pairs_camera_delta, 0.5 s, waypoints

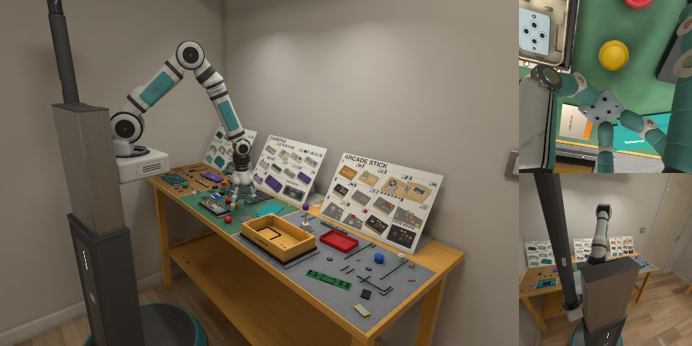R -79 127 1396, -1 95 31, 100 2 -1, 32, tips 0 -24 133, 102 -33 138, 14 20 133, -14 20 133, -102 -33 138. Base. Camera 1465, 1 -95 -31

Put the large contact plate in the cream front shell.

position x=-114 y=-14 z=+43 rotation rx=+0.2 ry=-30.1 rz=-8.9 grip=-3 thumb thumb_x=+0 thumb_y=+3 thumb_z=-1 index index_x=+0 index_y=+0 index_z=-1 middle middle_x=+0 middle_y=-1 middle_z=-1 ring ring_x=+0 ring_y=-1 ring_z=-1 little little_x=+0 little_y=+0 little_z=-1 | base forward=+0 left=+0 turn_left=+0.0
